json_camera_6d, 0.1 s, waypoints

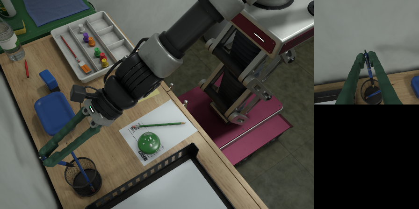R -230 109 593, -75 64 17, -54 -74 41, 8. Camera 799, 0 -55 -84
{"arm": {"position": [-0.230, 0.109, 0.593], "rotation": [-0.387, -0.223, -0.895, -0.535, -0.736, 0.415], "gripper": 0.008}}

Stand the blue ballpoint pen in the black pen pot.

{"arm": {"position": [-0.233, 0.127, 0.594], "rotation": [-0.348, -0.252, -0.903, -0.530, -0.741, 0.411], "gripper": 0.000}}
